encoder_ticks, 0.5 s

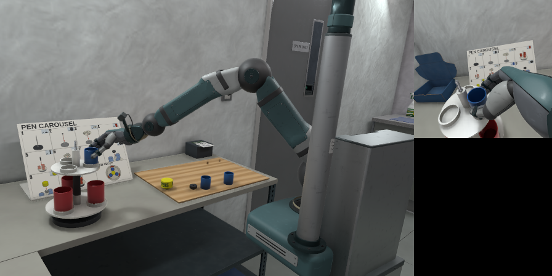R joints -40 32 94 -8 64, 591 494 227, 9 78 -62, 99 -10 2, 38, tips 15 16 124, 21 69 125, 4 68 126. Torso joints 622. Camera -502 788 564, 80 -55 -24, -55 -83 7
1593,2416,3118,1960,2775,38,15,16,124,21,69,125,4,68,126,622

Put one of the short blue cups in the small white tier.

1594,2430,3110,1956,2777,23,16,27,122,21,63,124,5,64,124,622
